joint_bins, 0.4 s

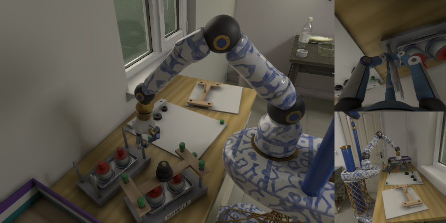R joints -31 37 -16 102 21 36 -32, 534 172 107, 11 8 -99, 82 56 14, 7, tips 0 -9 146, 10 6 146, -12 6 146. Torso joints 592. Base. Camera 102 694 744, 41 -71 -58, -88 -47 -5

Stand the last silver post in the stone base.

129 132 130 128 129 124 127 0 128 128 128 128 128 128 128 128 128 128 128 128 128
